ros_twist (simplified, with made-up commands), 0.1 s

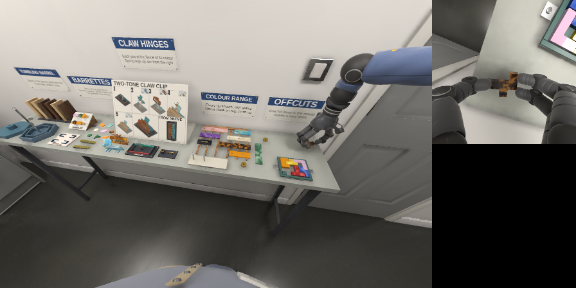R 728 -383 35, -1 2 -100, -32 95 3, 45, tips 0 -35 159, 15 33 160, -15 33 160. Base. Camera 137 6 541, 71 11 -69, 15 -99 -1

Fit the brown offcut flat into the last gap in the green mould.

twist: {linear: {x: -0.091, y: 0.074, z: 0.031}, angular: {x: 0.00, y: -0.01, z: 1.58}}
gripper: {position: 0.030}
thumb: {thumb_x: 0.000, thumb_y: 0.000, thumb_z: 0.000}
index: {index_x: 0.000, index_y: 0.000, index_z: 0.000}
middle: {middle_x: 0.000, middle_y: 0.000, middle_z: 0.000}
cmd_vel: {linear: {x: 0.000, y: 0.000}, angular: {z: 0.00}}
